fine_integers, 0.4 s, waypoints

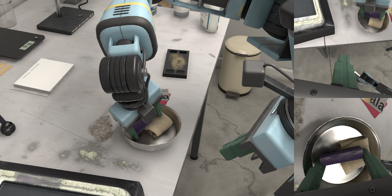R 402 -289 43, -34 -21 -92, -90 -21 38, 69. L 390 -23 207, 26 -51 -82, -89 -45 0, 0. Camera 647 211 567, -35 -70 -63, -90 44 1
40198,-28931,4334,21738,-16800,-2004,6920,38977,-2329,20696,23296,-14301,7244,0

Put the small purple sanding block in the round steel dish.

40168,-28926,4391,21745,-16808,-2004,7308,38967,-2345,20701,23297,-14301,7246,0
